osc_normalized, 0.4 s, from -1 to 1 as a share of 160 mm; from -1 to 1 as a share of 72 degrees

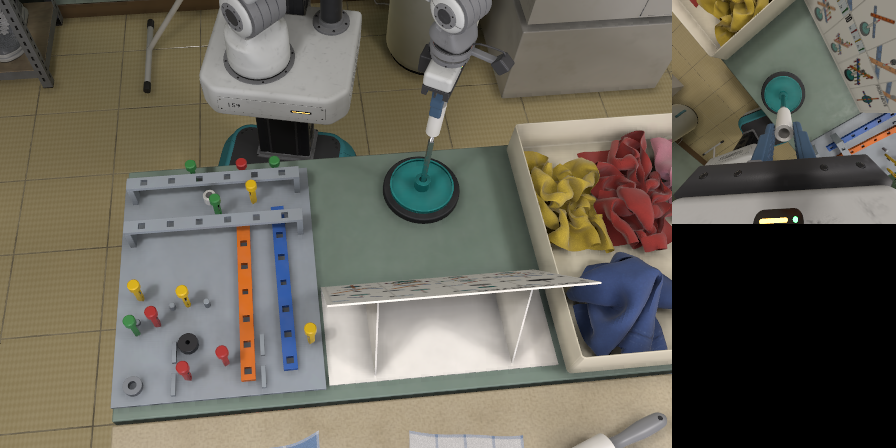R 359 398 282, 1 0 -100, 96 -29 1, 25. Camera 1157 313 1208, -50 -6 -87, -13 99 1

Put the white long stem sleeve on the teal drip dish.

[-0.005, -0.001, -0.127, 0.013, -0.002, 0.000, 0.97]
